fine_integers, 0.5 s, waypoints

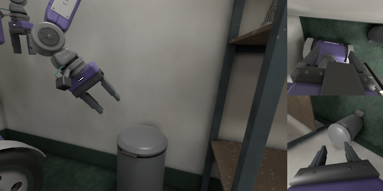R 209 -535 494, 46 -45 -76, -38 68 -63, 56. L 297 -24 630, 0 0 -100, 0 -100 0, 94. Camera -166 -799 642, 90 35 -26, 38 -92 5
20885,-53485,49389,-7540,25660,-8559,5600,29655,-2352,63042,31408,0,2,9400

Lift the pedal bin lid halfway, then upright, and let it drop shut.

16445,-56105,36912,-10840,20532,-12418,5600,29645,-2362,63041,31415,1,1,9400
